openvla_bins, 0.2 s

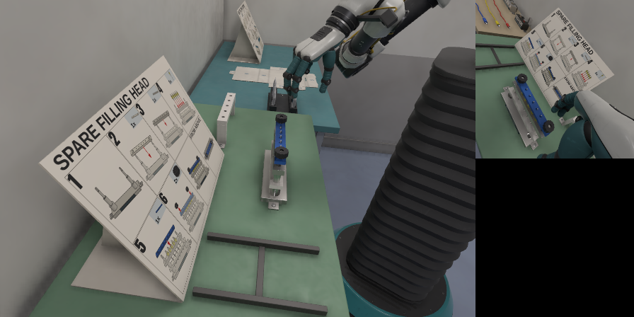R 167 -164 678, -6 81 59, -92 18 -35, 70, tips 15 4 125, 23 89 126, 7 89 125, -10 41 66, -21 39 59. Base. Camera 470, 6 -81 -59

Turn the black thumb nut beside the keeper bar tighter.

done
